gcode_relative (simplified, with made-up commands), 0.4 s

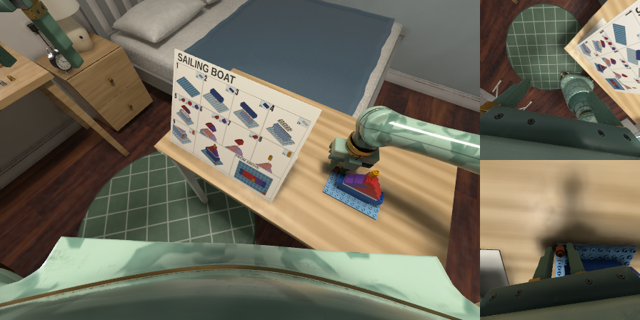R 409 -310 24, -1 0 -100, -25 -97 0, 27. L 415 329 379, 0 0 -100, 0 -100 0, 110. Base. Camera 139 -21 562, 47 4 -88, 5 -100 -2

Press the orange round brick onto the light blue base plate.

T1 G91 G1 X1.7 Y-2.8 Z13.4
